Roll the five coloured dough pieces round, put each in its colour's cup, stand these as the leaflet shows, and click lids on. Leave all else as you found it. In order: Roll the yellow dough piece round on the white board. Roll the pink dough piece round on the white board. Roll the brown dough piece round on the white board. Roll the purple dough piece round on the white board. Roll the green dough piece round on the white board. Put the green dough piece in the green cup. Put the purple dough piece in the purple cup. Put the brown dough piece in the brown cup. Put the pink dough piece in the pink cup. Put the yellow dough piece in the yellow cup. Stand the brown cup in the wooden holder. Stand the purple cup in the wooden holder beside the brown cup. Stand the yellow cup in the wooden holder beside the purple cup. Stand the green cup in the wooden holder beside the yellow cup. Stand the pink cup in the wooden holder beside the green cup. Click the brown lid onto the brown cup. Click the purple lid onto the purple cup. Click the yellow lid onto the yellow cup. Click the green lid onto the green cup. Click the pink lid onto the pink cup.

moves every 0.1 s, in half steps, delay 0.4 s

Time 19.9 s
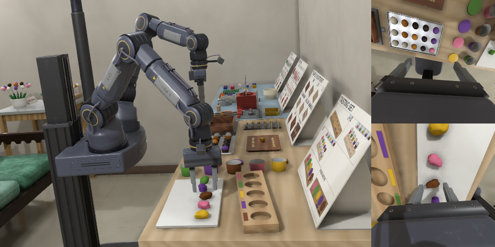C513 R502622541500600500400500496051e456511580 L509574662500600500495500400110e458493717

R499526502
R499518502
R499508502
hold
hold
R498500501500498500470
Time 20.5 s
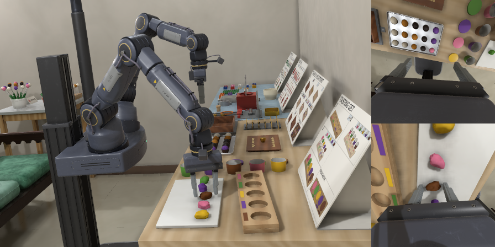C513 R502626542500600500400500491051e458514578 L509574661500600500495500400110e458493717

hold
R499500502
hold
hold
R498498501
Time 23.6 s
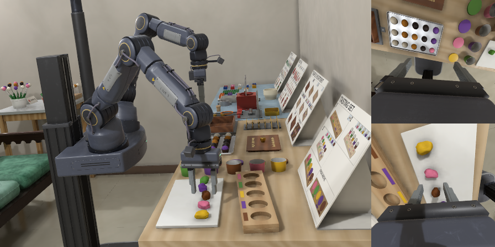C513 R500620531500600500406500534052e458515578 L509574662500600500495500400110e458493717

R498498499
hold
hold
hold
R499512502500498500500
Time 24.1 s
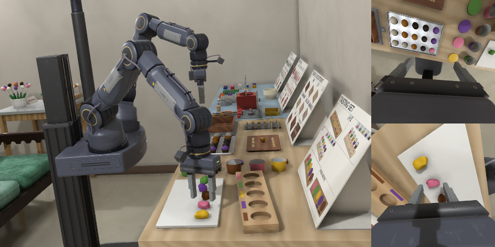C513 R500622526500600500415500553052e459517576 L509574662500600500495500400110e458493717

R501524502501496498500
R501526502
R499520504500498500500
hold
R498500501
hold
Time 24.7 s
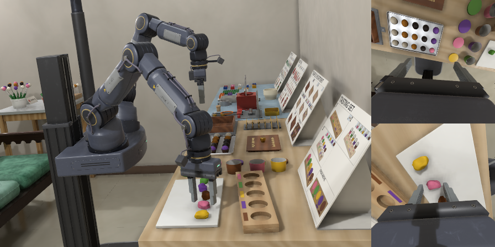C513 R500626526500600500414500551052e460520575 L509574661500600500495500400110e458493717

hold
R499498502500500500470
R499500502
hold
hold
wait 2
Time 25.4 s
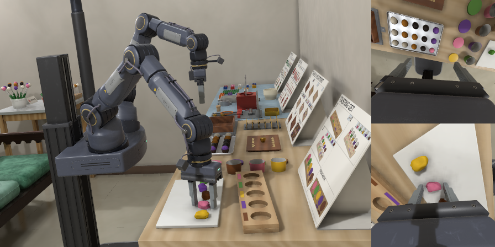C513 R500627526500600500414500550052e461521575 L509574662500600500495500400110e458493717

hold
R498500501500500500497
hold
hold
hold
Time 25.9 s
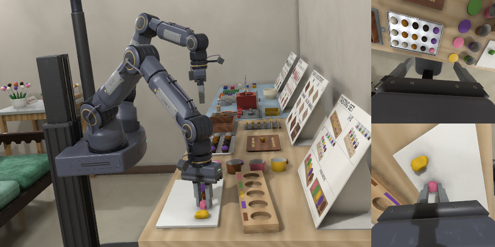C513 R500628526500600500414500550022e461521575 L509574662500600500495500400110e458493717

R499498502500500500532
hold
hold
hold
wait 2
R498486501
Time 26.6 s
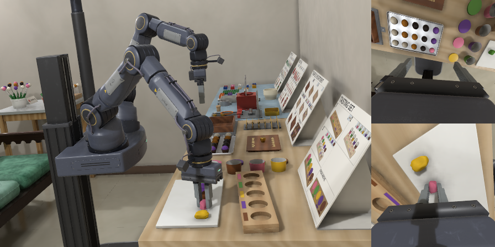C513 R500628526500600500414500550032e461521575 L509574661500600500495500400110e458493717

R498466501500498500500
R497458495498490499500
R495464480498480499500
R492480467500472500500
R493490459500468500500
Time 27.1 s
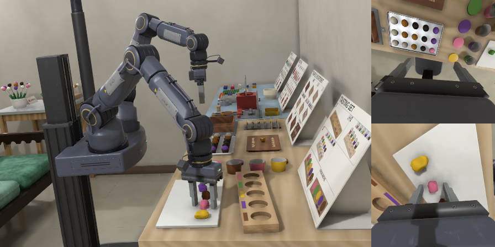C513 R500626526500600500414500550052e460519575 L509574661500600500495500400110e458493717

R493496459500468500500
R491498458500470500500
R491502464500472500500
R493506471500476500500
R496506482500484500500
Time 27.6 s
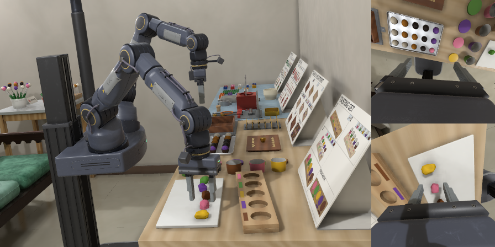C513 R499620518500600500405500530052e458521571 L509574661500600500495500400110e458493717

hold
hold
hold
hold
hold
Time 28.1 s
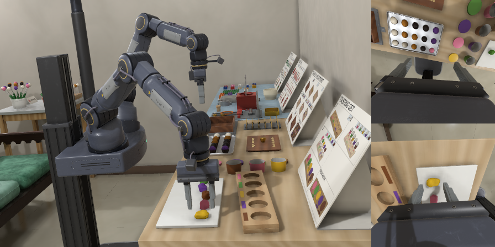C513 R498621510500600500400500509052e457526567 L509574661500600500495500400110e458493717

R499510502501488498500
R499522502501480498500
R498526501498486499500
R499520502498494499500
R499510502
R498502501
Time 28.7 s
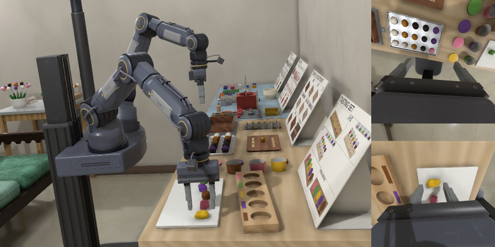C513 R498623510500600500400500504052e457527566 L509574662500600500495500400110e458493717

hold
hold
R499498502500500500470
R499500502
hold
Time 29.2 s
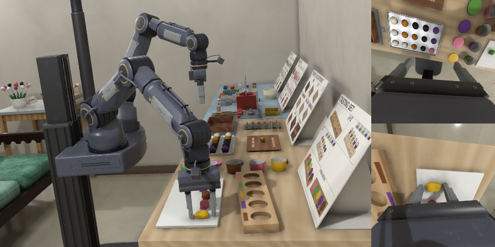C513 R498627510501600500400501499052e457529565 L509574661500600500495500400110e458493717

R498500501
hold
hold
hold
R499498502500500500497
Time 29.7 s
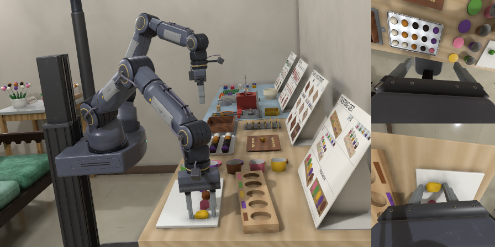C513 R498628510500600500400500499042e457529565 L509574662500600500495500400110e458493717

hold
hold
hold
R498498501500500500540
R498496501500500500540
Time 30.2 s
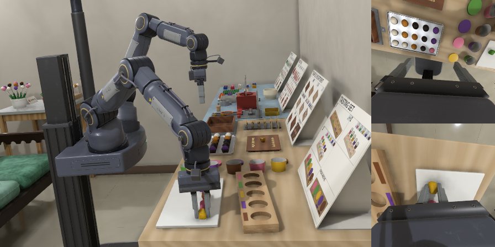C513 R498628510500600500400500499020e457529565 L509574662500600500495500400110e458493717

R498496501500500500540
R499498502500500500540
R499498502500500500540
R499498502498500499540
R498496501498500499540
R497496503500500500539
hold
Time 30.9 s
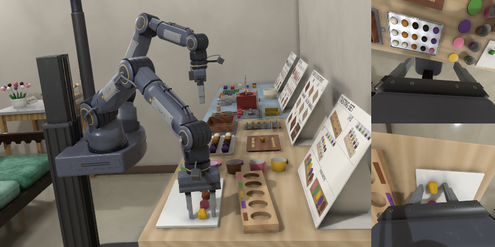C513 R498628510500600500400500499060e458530565 L509574661500600500495500400110e458493717

hold
hold
hold
hold
hold
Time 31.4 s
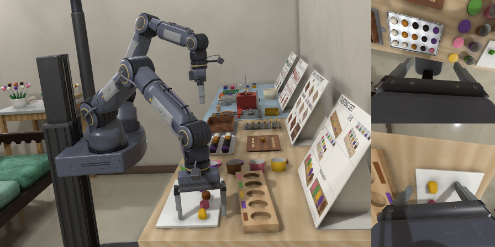C513 R498628511500600500400500499110e457529565 L509574662500600500495500400110e458493717

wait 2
R498486501
R498466501
R501450502498502491500
R506440502498502477500
R508438500499502465500
R508444500498502462500
R510450501496502462500
R512456501498502462500
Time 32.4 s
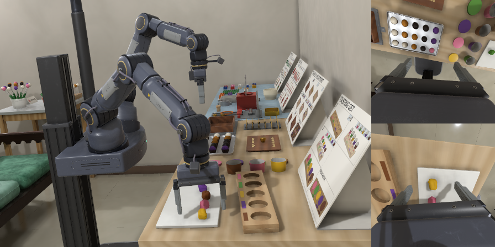C513 R498619511508600499400508500110e453522567 L509574662500600500495500400110e458493717

R511462499498502462500
R511468499498504460500
R512474501498502460500
R512480501498502462500
R510486501498502462500e443512474
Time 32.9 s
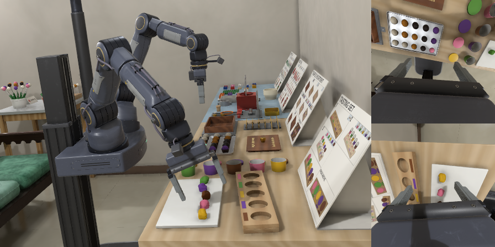C513 R501607510539592497408539501110e438512566 L509574662500600500495500400110e458493717

R510490501498502462500
R508490500498502462500
R510490501496502462500
R508490500496504462500
R508490502498502462500
